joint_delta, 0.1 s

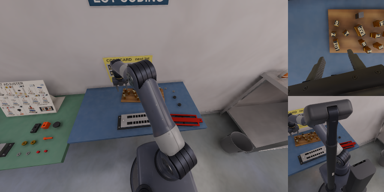R joints -26 55 52 1 73 16, 590 265 131, -1 0 -100, 17 -98 -1, 60. Torso joints 542. Base. Head -6 50. Camera 18 146 713, 63 -7 -77, -11 -99 0

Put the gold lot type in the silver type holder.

R500503502500496500500 B500500500
